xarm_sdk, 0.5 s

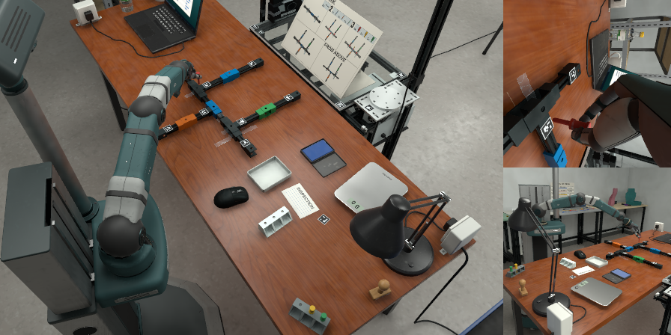R 376 770 106, 64 26 -72, -37 93 0, 1, tips 16 36 124, 16 59 125, 7 45 64. Base. Camera 237 -612 1277, 16 59 -79, 97 -25 0
arm.set_servo_cartesian([375.9, 770.4, 106.0, -179.9, 43.9, -158.2])
arm.set_gripper_position(7)
arm.move_thumb(16.3, 35.9, 124.1)
arm.move_index(15.7, 59.0, 125.3)
arm.move_middle(6.7, 44.6, 63.6)
base.move(0.0, 0.0, 0.0)

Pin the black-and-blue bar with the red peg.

arm.set_servo_cartesian([365.4, 776.8, 95.7, -179.9, 43.9, -157.5])
arm.set_gripper_position(5)
arm.move_thumb(16.8, 41.1, 122.7)
arm.move_index(16.2, 54.0, 123.9)
arm.move_middle(6.6, 44.2, 64.6)
base.move(-0.2, 0.0, 0.0)
